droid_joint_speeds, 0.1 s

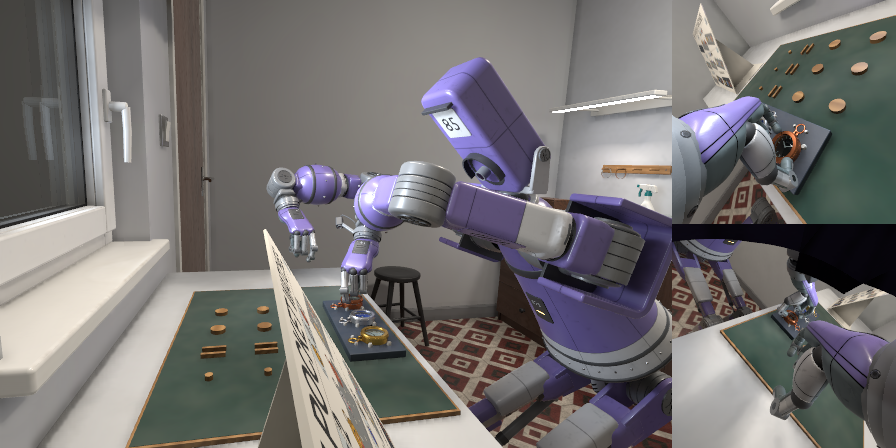R joints 148 53 -108 70 -41 94 88, 542 -280 862, 0 0 -100, -34 94 1, 34, tips 15 13 110, 16 81 110, 7 43 74, -10 40 66. L joints 147 -9 -101 91 93 -111 156, 456 -85 814, 0 0 -100, -50 -87 0, 27, tips 16 -18 107, 17 -76 108, 6 -45 63, -10 -44 56. Torso joints 213. Base. Camera 675 716 1114, -21 -96 -15, -98 21 3

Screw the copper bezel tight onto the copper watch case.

[-0.02, 0.00, 0.00, 0.00, 0.00, -0.01, -0.01, 0.65, 0.000, 0.000, 0.000, 0.000, 0.000, 0.000, 0.000, 0.000, 0.000, 0.000, 0.000, 0.000, -0.07, 0.10, 0.05, 0.23, -0.27, 0.05, -0.28, 0.87, 0.000, 0.000, 0.000, 0.000, 0.000, 0.000, 0.000, 0.000, 0.000, 0.000, 0.000, 0.000, 0.007, 0.000, 0.000, 0.00]
